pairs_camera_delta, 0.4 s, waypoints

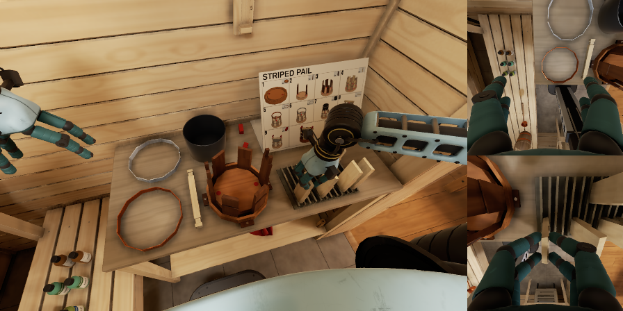R 217 69 572, 0 58 81, 97 -21 15, 8, tips 19 -12 131, 19 13 131, -19 12 131, -19 -13 131. L -355 -4 382, 0 58 81, 96 -21 15, 112, tips 19 66 131, 19 -66 131, -19 -66 131, -19 66 131. Base. Head -15 54. Camera 1461, 0 -58 -81

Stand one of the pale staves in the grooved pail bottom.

R: position x=+0 y=-4 z=-6 grip=-8 thumb thumb_x=+0 thumb_y=+14 thumb_z=-7 index index_x=+0 index_y=-20 index_z=-11 middle middle_x=+0 middle_y=-20 middle_z=-10 ring ring_x=+0 ring_y=+20 ring_z=-10 | L: position x=+0 y=+0 z=+0 | base forward=+0 left=+0 turn_left=+0.0
